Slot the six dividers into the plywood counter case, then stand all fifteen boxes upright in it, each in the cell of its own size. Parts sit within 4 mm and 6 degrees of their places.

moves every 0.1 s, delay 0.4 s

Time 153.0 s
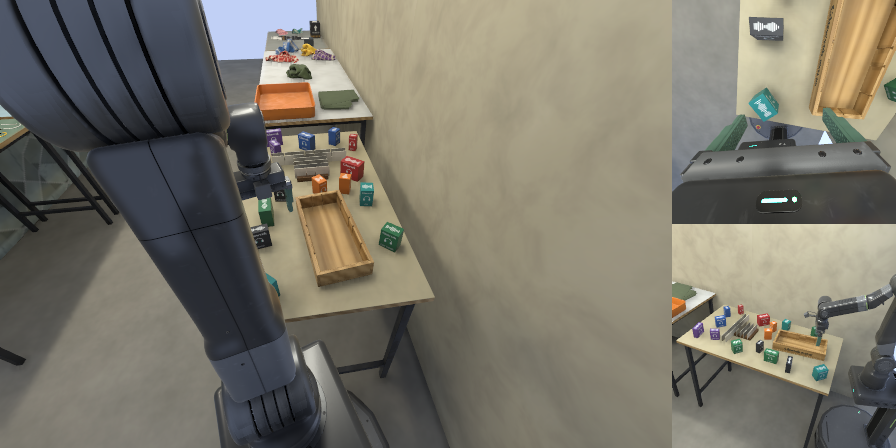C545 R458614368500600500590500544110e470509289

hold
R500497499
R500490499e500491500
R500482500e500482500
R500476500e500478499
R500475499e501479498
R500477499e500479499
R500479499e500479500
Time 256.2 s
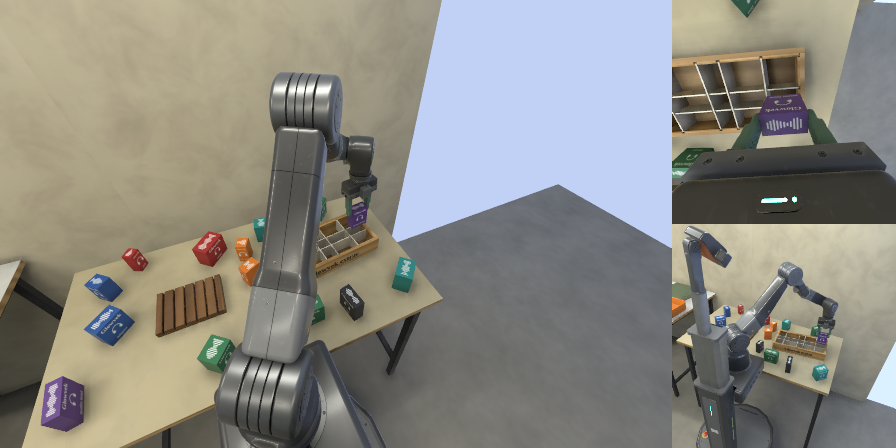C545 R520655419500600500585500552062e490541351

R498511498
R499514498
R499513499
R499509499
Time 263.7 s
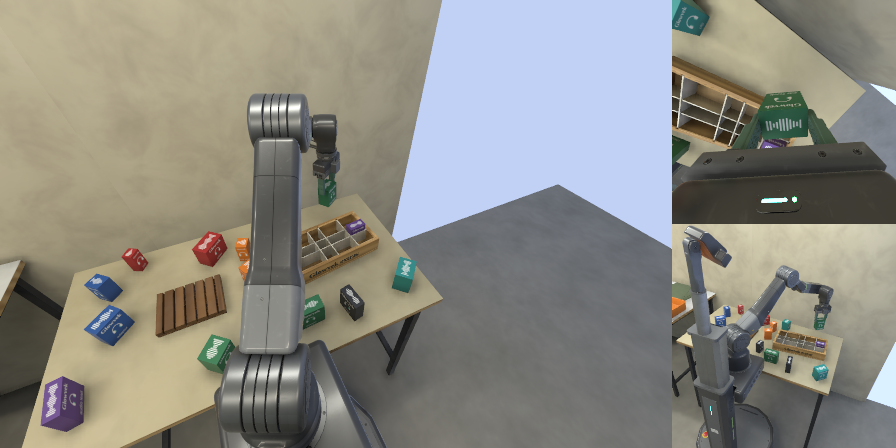C545 R498649439499600500554500584062e480546357

R535506461499517500500
R524512473500510499500
R513514484
R505509493
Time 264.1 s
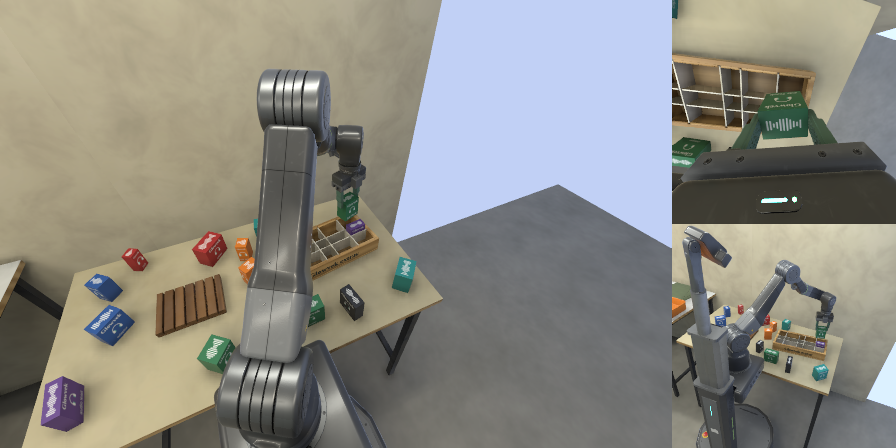C545 R516649419499600501579500562062e489537347

R501503498500500500500
R499499499
hold
R499499499
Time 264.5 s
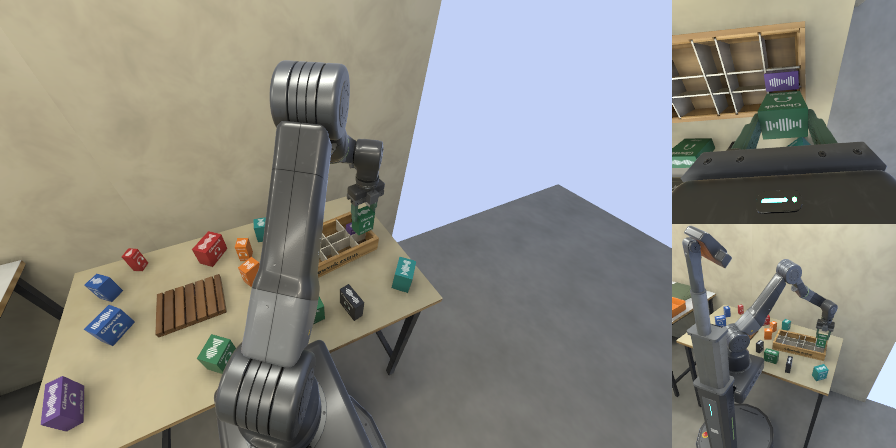C545 R525654409500600501586500552062e493536345

R499504499
R500509499
R500513499
R499514498
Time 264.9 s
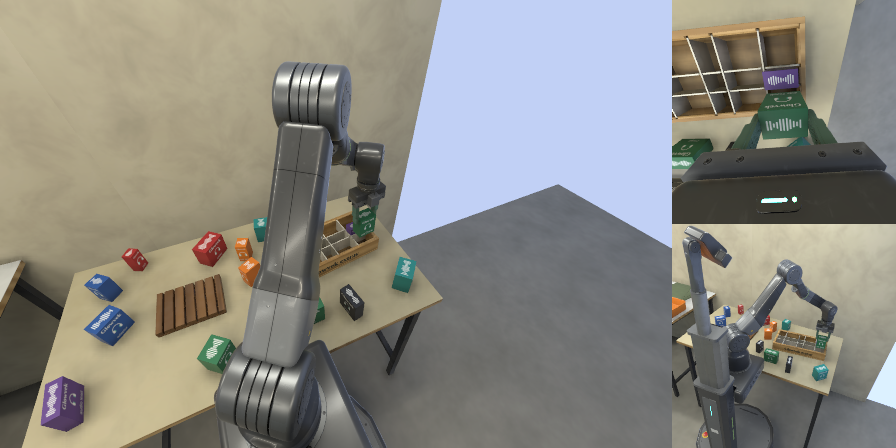C545 R525655409500600501586500551062e493536345

R499512498
R499508499
R500506499
R500504499
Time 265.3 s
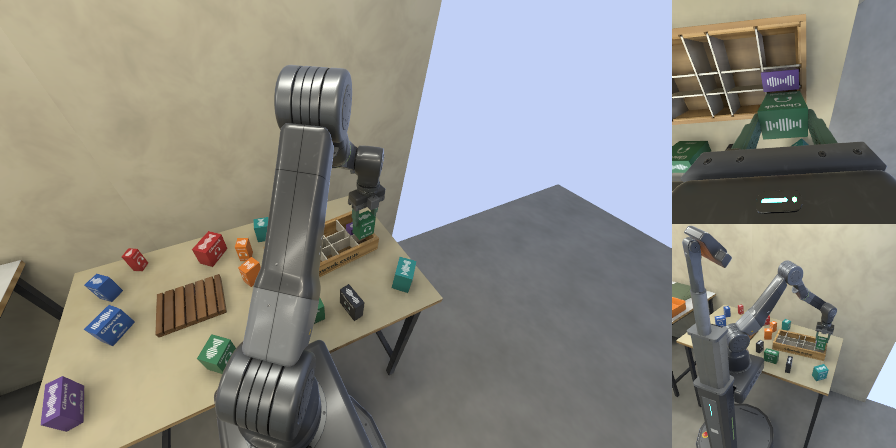C545 R525659409500600501586500552062e493539348

hold
hold
hold
R499505499
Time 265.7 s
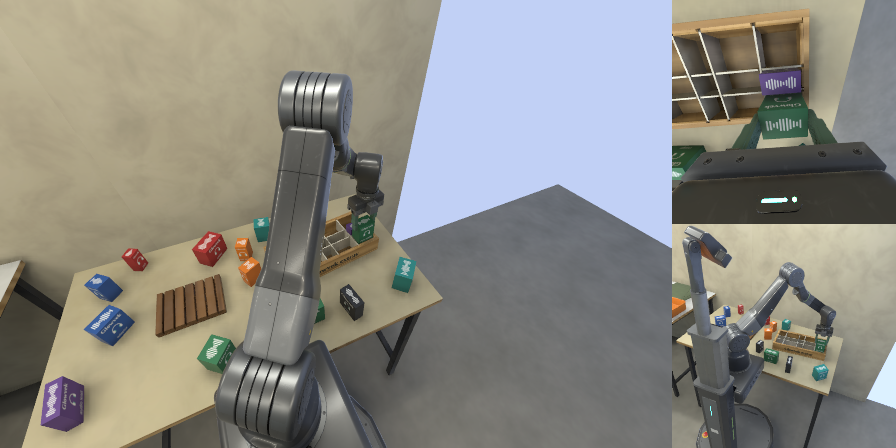C545 R525664409500600501586500552062e494541350

R499512499
R500518498
R500520498
R500517499
R499512499
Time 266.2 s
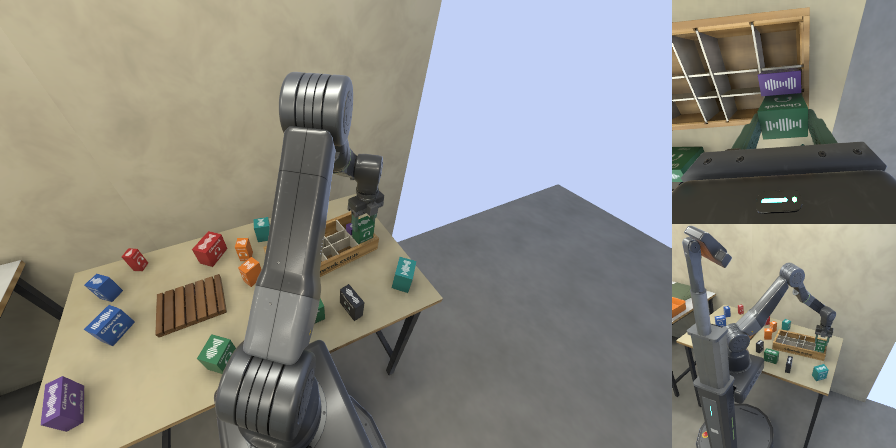C545 R525666410500600501586500552062e494542351

R499506499
R499504498500500500509
R500501499
hold
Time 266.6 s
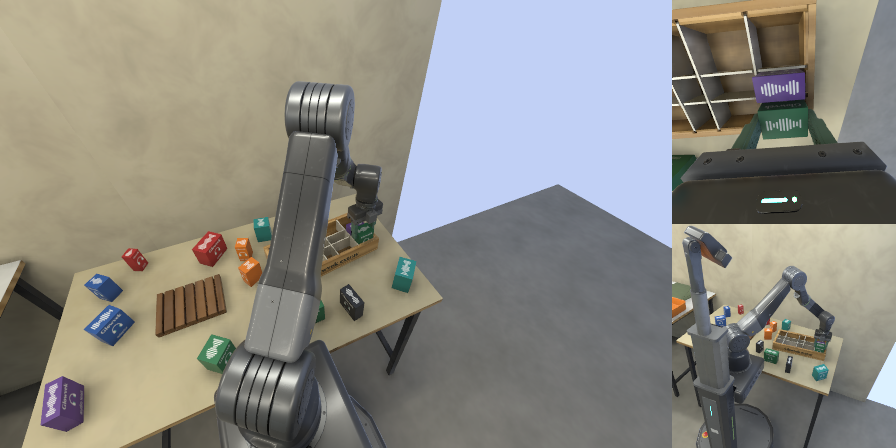C545 R525674409500600501586500552062e495546354

hold
R499497498
R499489499
R498479498500500500514
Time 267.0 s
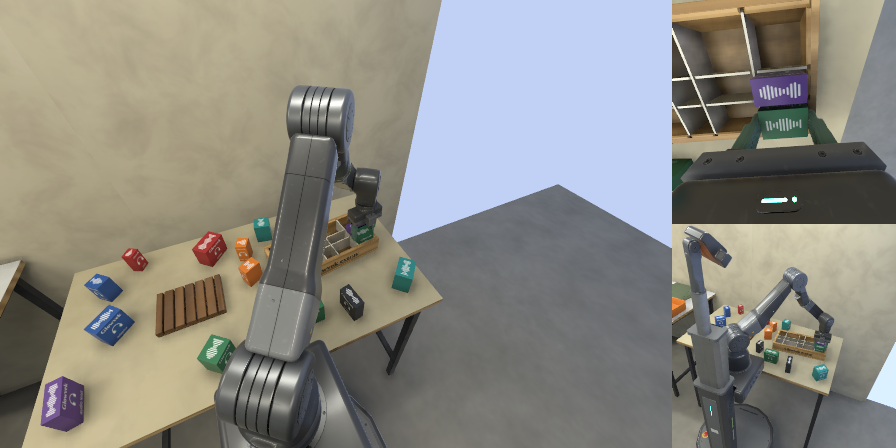C545 R525675409500600501586500552071e495547355

R491468490500499500500
R482463480500498500500
R470471468500495500500
R461485460500492500500
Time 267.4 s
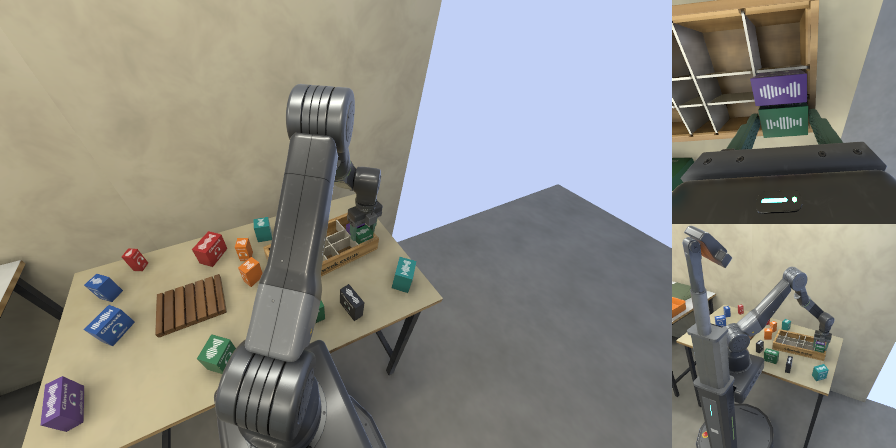C545 R525671409500600500586500552085e494544353

R456494456500490500500
R455498455500490500500
R455499454499489500500
R455499454499489500500
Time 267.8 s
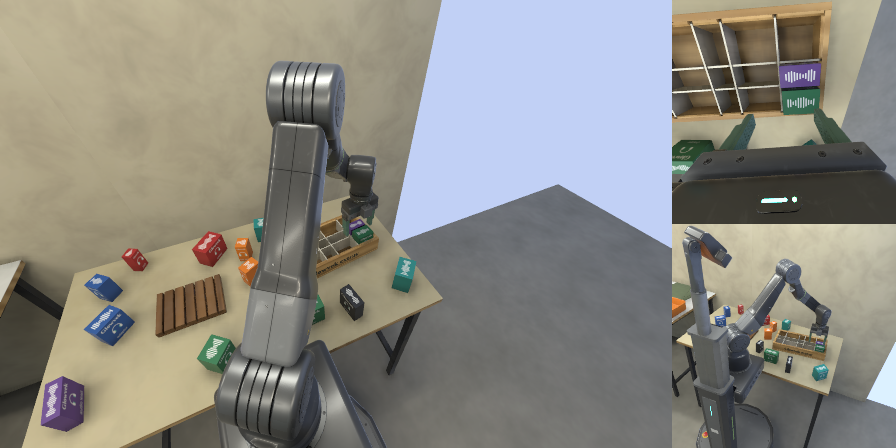C545 R515660400500600501583500556085e487532341

R455499454500489500500
R455500455500489501500
R455500455500490501500
R456500455499490500500
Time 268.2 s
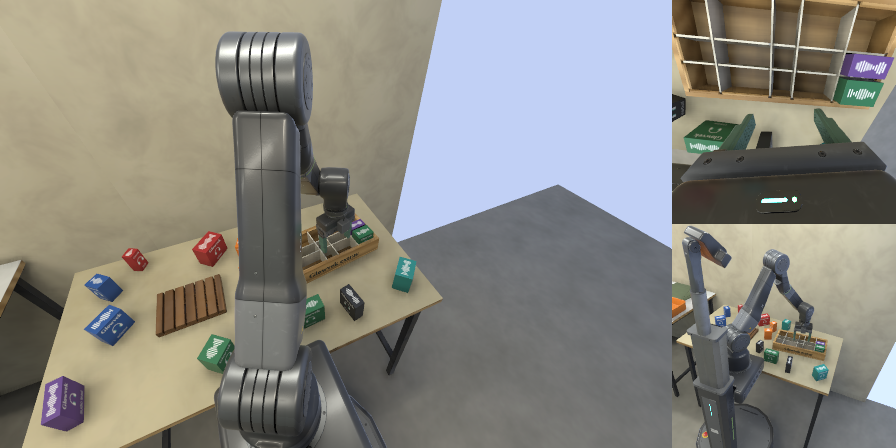C545 R496659381500600500573500569085e476523330

R456499454499489500500
R455499455500489501500
R455500455500489501500
R455500455499489500500
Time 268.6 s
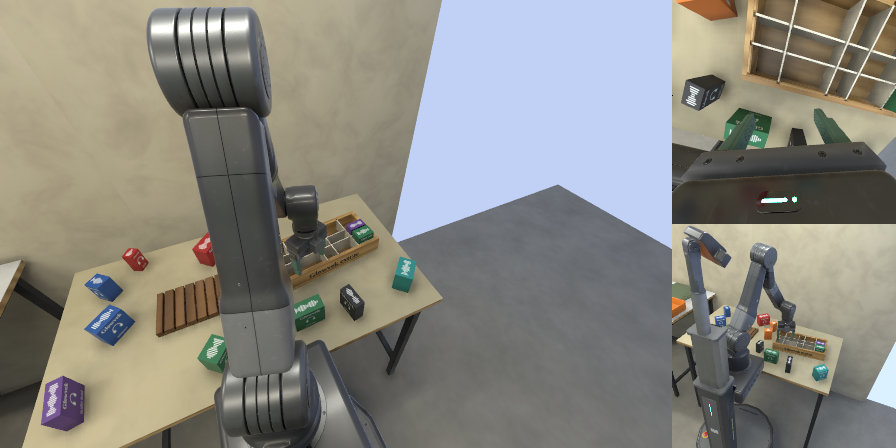C545 R477659361500600501561499579085e466518318

R455500455499489500500
R455499456500489501500
R455500456500490501500
R455501456499490501500
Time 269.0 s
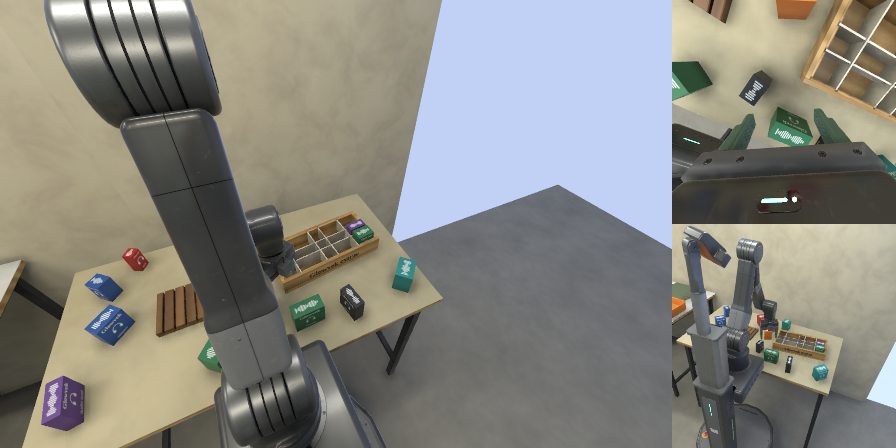C545 R458659342500600501547499588085e456514306

R457506458499492501500
R463511463499494501500
R474516475
R486518488499499501500
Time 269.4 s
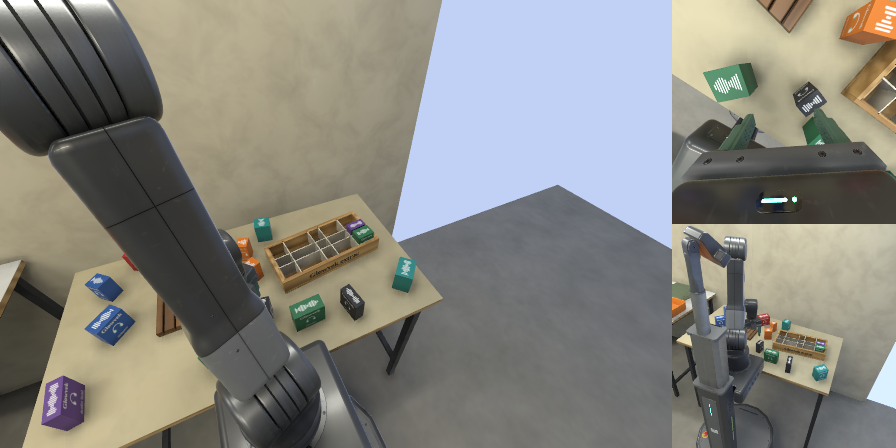C545 R437659321501600501531499595085e448513293

R494513496
hold
hold
hold
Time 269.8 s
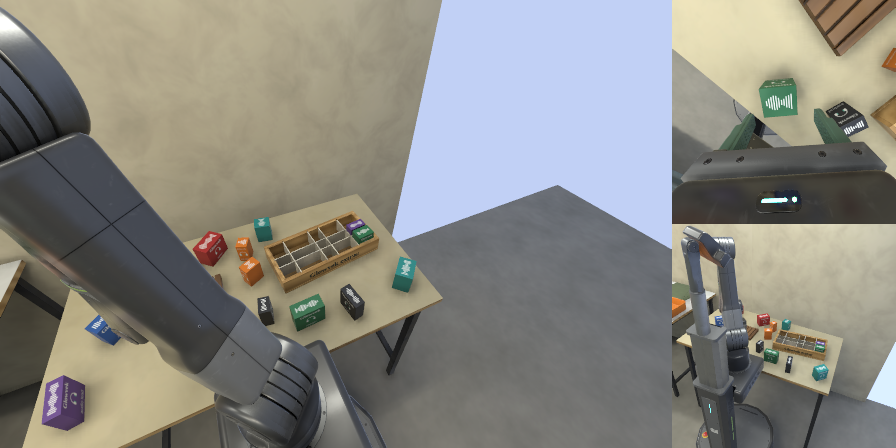C544 R426665310501600501525499597085e435517289

hold
hold
R501500501
hold
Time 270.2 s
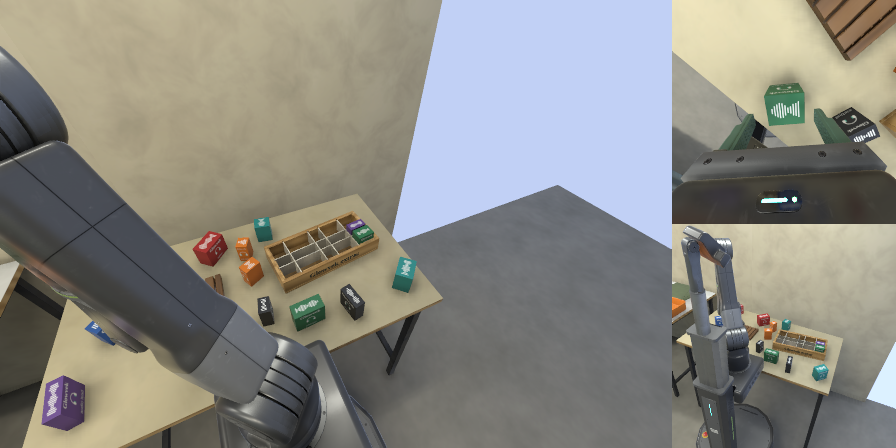C545 R425667309500600500525500597085e433518290

hold
hold
R501511502
R501521503
R500525502
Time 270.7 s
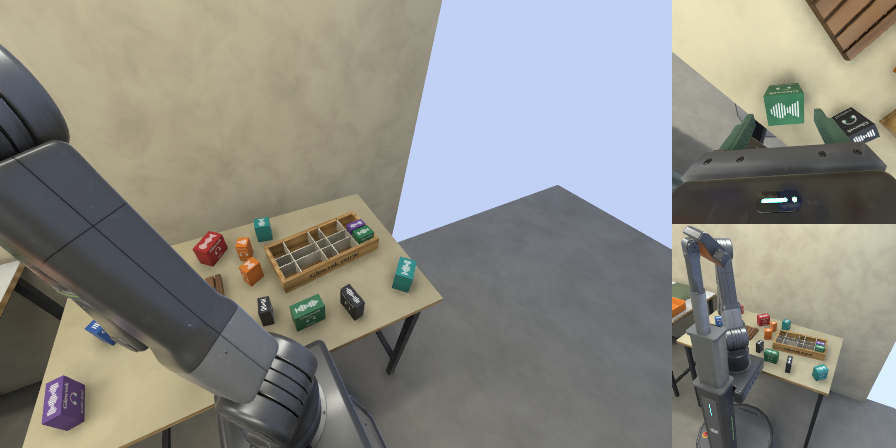C545 R425667310500600500525500597085e433518290

R500522500
R501514500
hold
hold
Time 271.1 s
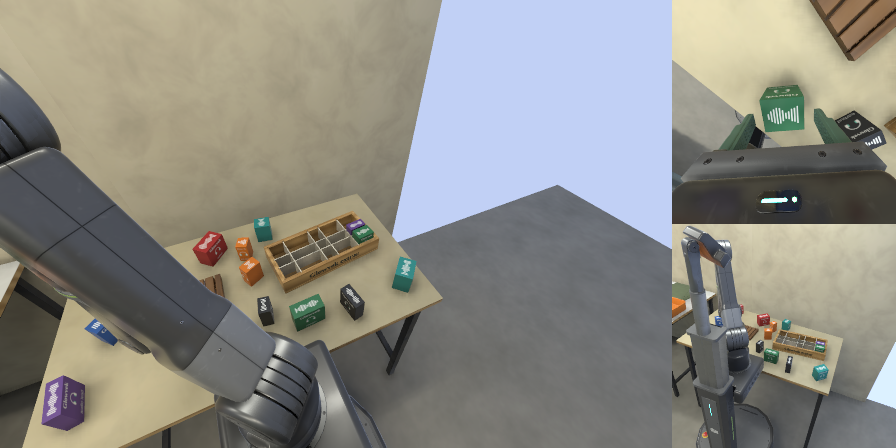C545 R425674310500600500525500597085e422524294

R501499499500500500475
hold
hold
hold
